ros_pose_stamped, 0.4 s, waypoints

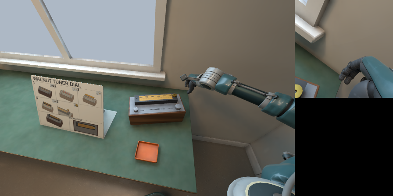R 559 -385 969, 17 1 -99, 93 -34 15, 34, tips 15 22 124, 24 72 125, 6 72 125, -10 40 66, -21 39 59. Base. Camera 130 -26 1431, 66 -17 -73, -26 -97 0
pose: {position: {x: 0.5592, y: -0.3850, z: 0.9691}, orientation: {x: 0.815, y: 0.573, z: 0.073, w: 0.043}}
gripper: {position: 0.0343}
thumb: {thumb_x: 0.0152, thumb_y: 0.0224, thumb_z: 0.1243}
index: {index_x: 0.0238, index_y: 0.0715, index_z: 0.1251}
middle: {middle_x: 0.0065, middle_y: 0.0718, middle_z: 0.1252}
ring: {ring_x: -0.0096, ring_y: 0.0404, ring_z: 0.0663}
little: {little_x: -0.0214, little_y: 0.0393, little_z: 0.0592}
base: {forward: 0.0000, left: 0.0000, turn_left: 0.000}

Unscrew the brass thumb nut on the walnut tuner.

pose: {position: {x: 0.5512, y: -0.2956, z: 1.0157}, orientation: {x: 0.768, y: 0.640, z: 0.004, w: -0.002}}
gripper: {position: 0.0347}
thumb: {thumb_x: 0.0152, thumb_y: 0.0225, thumb_z: 0.1243}
middle: {middle_x: 0.0060, middle_y: 0.0718, middle_z: 0.1253}
ring: {ring_x: -0.0097, ring_y: 0.0406, ring_z: 0.0663}
little: {little_x: -0.0212, little_y: 0.0393, little_z: 0.0592}
